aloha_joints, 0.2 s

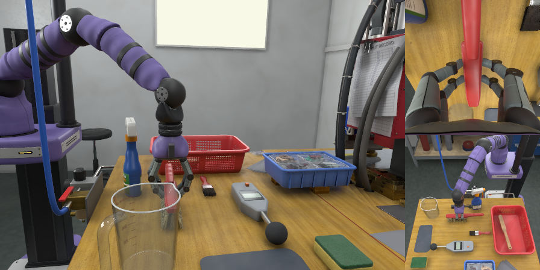R joints -60 59 -4 67 4 54 -35, 394 530 58, 0 0 -100, 0 100 0, 30, tips 18 -22 146, 18 23 146, -18 23 146, -18 -22 146. Torso joints 519. Camera 1083 500 359, -96 16 -22, 15 99 2
[-1.049, 1.035, -0.074, 1.171, 0.076, 0.936, -0.607, 0.23, 0.018, -0.022, 0.146, 0.018, 0.023, 0.146, -0.018, 0.023, 0.146, -0.018, -0.022, 0.146, 0.519]

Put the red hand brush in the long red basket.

[-1.054, 0.990, -0.074, 1.178, 0.070, 0.973, -0.600, 0.11, 0.018, 0.002, 0.135, 0.018, -0.012, 0.129, -0.018, -0.014, 0.128, -0.018, 0.014, 0.128, 0.519]
